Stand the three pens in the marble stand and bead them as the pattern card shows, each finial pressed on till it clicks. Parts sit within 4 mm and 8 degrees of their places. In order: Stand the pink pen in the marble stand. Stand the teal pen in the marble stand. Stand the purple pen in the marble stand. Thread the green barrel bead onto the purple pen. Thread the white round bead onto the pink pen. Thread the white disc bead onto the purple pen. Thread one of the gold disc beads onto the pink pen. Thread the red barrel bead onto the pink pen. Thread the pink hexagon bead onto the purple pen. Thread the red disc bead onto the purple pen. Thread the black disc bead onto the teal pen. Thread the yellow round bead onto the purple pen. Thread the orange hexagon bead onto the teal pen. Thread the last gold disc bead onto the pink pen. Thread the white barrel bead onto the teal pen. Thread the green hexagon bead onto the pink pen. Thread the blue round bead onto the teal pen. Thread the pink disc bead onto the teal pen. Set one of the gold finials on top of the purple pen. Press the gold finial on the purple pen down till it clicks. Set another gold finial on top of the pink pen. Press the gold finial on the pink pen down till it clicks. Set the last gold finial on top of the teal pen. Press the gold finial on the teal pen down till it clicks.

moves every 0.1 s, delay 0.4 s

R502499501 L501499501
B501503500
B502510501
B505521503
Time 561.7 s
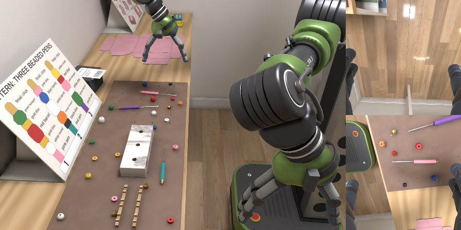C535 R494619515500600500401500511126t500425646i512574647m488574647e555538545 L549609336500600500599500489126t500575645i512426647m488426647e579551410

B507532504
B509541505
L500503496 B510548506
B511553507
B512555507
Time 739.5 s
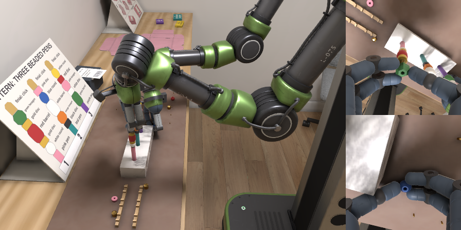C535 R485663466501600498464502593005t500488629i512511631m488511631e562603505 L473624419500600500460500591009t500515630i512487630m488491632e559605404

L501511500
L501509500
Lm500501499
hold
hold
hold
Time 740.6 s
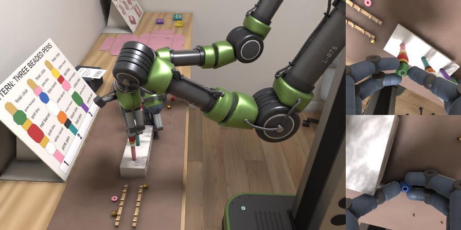C535 R485663466501600498464502593005t500488629i512511631m488511631e562603505 L473628419500600500460500591009t500515630i512487630m488491631e560605404

R501430476511523500500 L500476486t500506500i500493500m500489500
R498425470513533501500 L499482474500501500500t500504500i500496500m500491500
R495424466511541502500 L497493462499503500500t500502499
R490426463507546503500 L496511452499506500500
R485430460502549504500 L496525445499507500500
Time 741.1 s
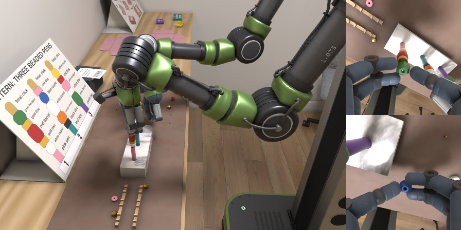C535 R485650464501600501468500595005t500489629i512511631m488511631e562602503 L473625418500600500460500591015t500518630i512484630m488489631e559605404

R482443457497547505500 L497533443500508500500m500500499
R481459455493542505500 L498532444500508500500
R484481457491534505500 L499523454
R488499463491527504500 L500512466500504500500
R493513475493518504500 L501504481
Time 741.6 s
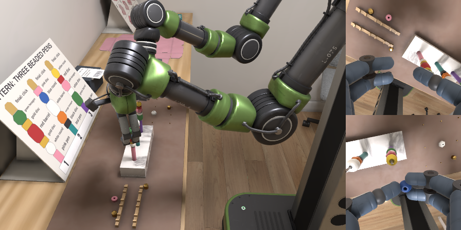C535 R482620451503599514523486596005t500489629i512511631m488511631e556597493 L472624403500600500464500593025t500521629i512480631m488480631e556603399

R497518487495511503500
R500515496497505502500
hold
hold
hold
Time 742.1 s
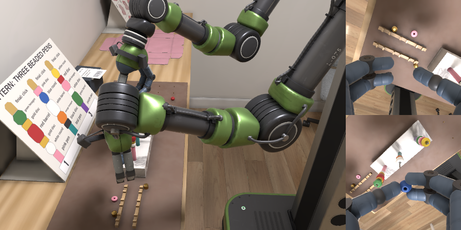C535 R475613433501600502567498574005t500489629i512511631m488511631e554593486 L471633385500600501472500596024t500521629i512480631m488480630e555602392

hold
hold
hold
L501499502
R502499502
L501499502
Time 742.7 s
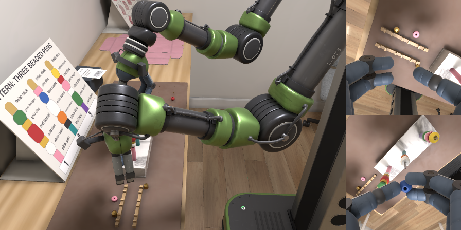C535 R475616432500600500569500573005t500489629i512511631m488511631e555594486 L471633384500600500472500596024t500521629i512480631m488480630e555602392

Rt500502499i500497498
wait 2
R498506503
R496513505
R496519506
R498520505
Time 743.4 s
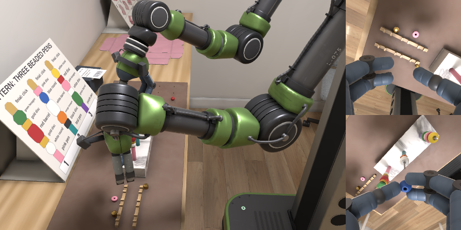C535 R475616432500600500569500573005t500488629i512511630m488511631e556595486 L471633385500600500472500596024t500521629i512480631m488480630e555602392

R499517503
R501513502
R501508501
hold
hold
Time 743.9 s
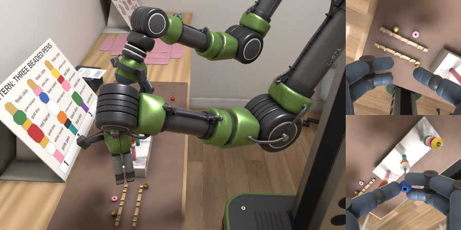C535 R474621434500600500569500573005t500488629i512510630m488511630e556596488 L471633385500600500472500596024t500521629i512480631m488480630e555602392

hold
hold
R502505501
R502511500
R502516500
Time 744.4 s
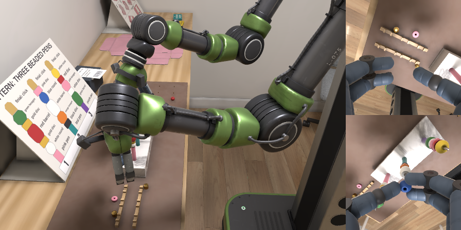C535 R474624434500600500569500573005t500488629i512510630m488511630e557596488 L471633385500600500472500596024t500521629i512480631m488480630e555602392

R501516500
R501512501
hold
hold
hold
hold
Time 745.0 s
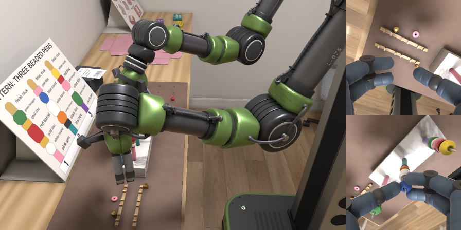C535 R474629434500600500569500573005t500488629i512510630m488511630e558597489 L471633385500600500472500596024t500521629i512480631m488480630e555602392

hold
Rt500501500i500499500m500499500 L501491501t500499500i500501500
R501498501t500500499i500499500m500499500 L500484501499500501500t500497498i500502499m500502499
R501491501t500498500i500502500m500502500 L498479502496505504500t500499500i500501500m500501500
R501482501t500497500i500503500m500503500 L496480503491511508500t500498499i500502499m500502499
R502472505t500496500i500504500m500505500 L491483506483521515500t500498500
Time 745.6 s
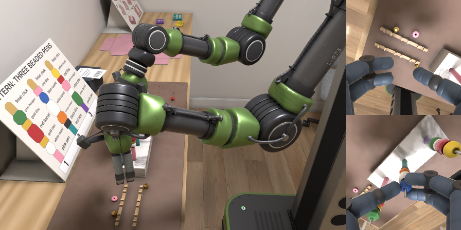C535 R474631434500600500569500573005t500488629i512511630m488511631e558597489 L471633385500600500472500596024t500521629i512480631m488480630e555602392

R504468511t500496500i500505500m500505500 L486487507476531520500t500500501i500501500m500500501
R510471527t500497500 L483493509470540522500t500498500i500501500m500501500
R516479544t500498500i500503500 L482498509468545521500t500500501i500500501m500500501
R522492560500501499500 L485504509467549518500
R525505570m500501500 L488508508467551514500
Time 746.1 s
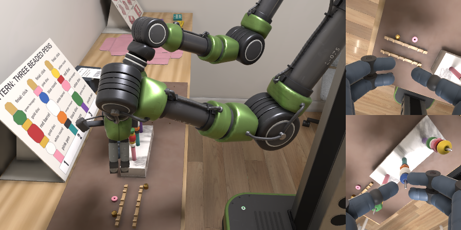C535 R474624435500600500569500573014t500484629i512514630m488515631e557596489 L468626385485598486490512599020t500518629i512482630m488482630e555603395

R527518573 L491512506468553509500m500501500
R527527573500501499500 L494514505469554505500
R527534571500502500500 L497516504470555500500
R527539569 L500517503471555496500
R528542567500502501500 L502517502472555491500
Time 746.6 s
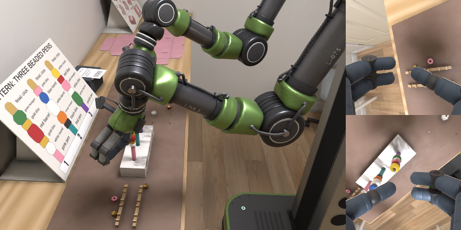C535 R482621457500600500569500572019t500482629i512517631m488517631e566603500 L461627388446578469543557570020t500518630i512482631m488482631e563606401

R527544564499502501500 L503516501474555486500
R525545556499502502500 L504517501475554481500
R520545545499502502500 L504517500476553477500
R513540528 L505517500477552473500
R507533514 L505518500479551470500
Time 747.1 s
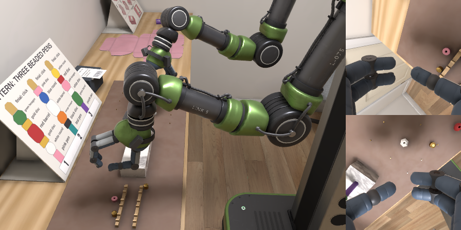C535 R491635483499600499571501571019t500482629i512517631m488518631e581610510 L459633389433572486573569504019t500518630i512482631m488483630e566607402

R503521505 L504520500480549467500
L503522500481546465500
L503522500483542465500
L502522500486535469500
L502520501490524478500
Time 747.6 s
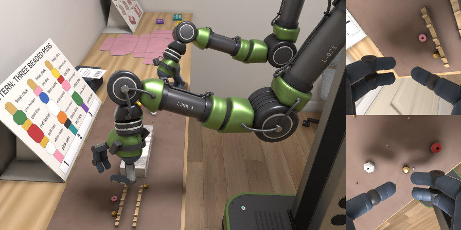C535 R497652497498600497572503569019t500482629i512517631m488518631e596612515 L461642389463593503562527426019t500518630i512482631m488483630e556603403

L502518501495514488500
L502512501498506495500
hold
hold
hold
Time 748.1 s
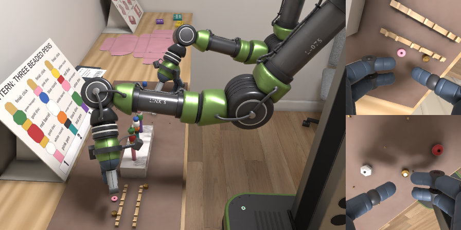C535 R497653498498600498572503569019t500482629i512517631m488518631e596612515 L463651389501600494526494404019t500518630i512482631m488483630e544597406

hold
R501499500
hold
R501499499 L500499499
hold
hold
L501499499
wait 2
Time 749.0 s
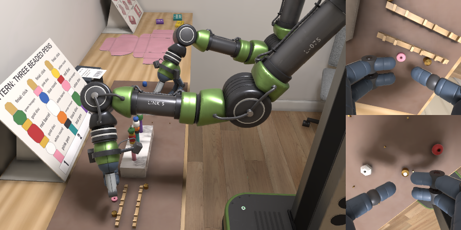C535 R497653497498600498572503569019t500482629i512517631m488518631e596612515 L463653389502600494524493403019t500518630i512482631m488483630e544597407

R501506500t500501500i500499500m500499500 L502506500
R501513500t500503499i500498499m500497499 L502513500499500501500
R501522500t500501500i500499500m500499500 L503521501
R501525500t500502499i500498499m500498499 L502525501
R501523500t500500501i500499500m500499500 L502523500
R501518500 L502518500
